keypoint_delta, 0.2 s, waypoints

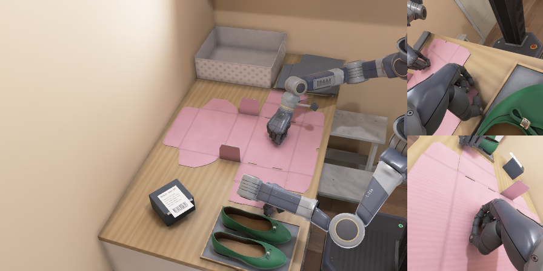R 202 1213 1210, -2 100 -1, -65 -2 -76, 0, tips 18 40 104, 20 50 105, 6 43 68, -10 41 61, -22 40 55. L 140 1209 875, -1 100 -1, -74 -2 -67, 14, tips 16 -27 106, 17 -68 107, 6 -44 74, -10 -40 66, -21 -39 60. Base. Camera 2009, -6 69 72, 100 9 0

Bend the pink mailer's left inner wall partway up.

R500512499503500502504501502t503517491i503485491m500500498r500501498l500500498 L499507504501501498507500504t501500500i500501500m500500500r499500500l501500500 B500500500
